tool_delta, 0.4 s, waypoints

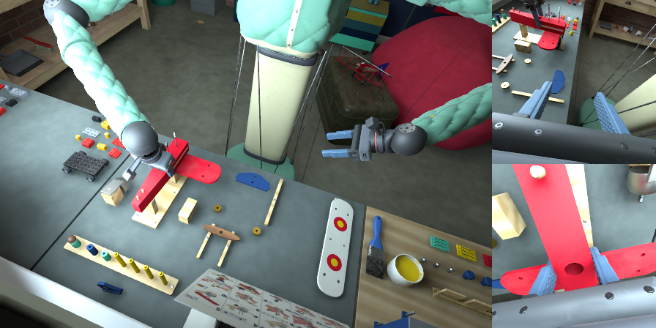R -208 740 539, 9 97 24, -94 0 34, 50. L 307 603 568, -81 50 30, 35 0 94, 68. Base. Camera 854, 7 78 62, 100 -9 0

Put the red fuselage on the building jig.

R500500500500500500525 L500500500500500500500 B500500500
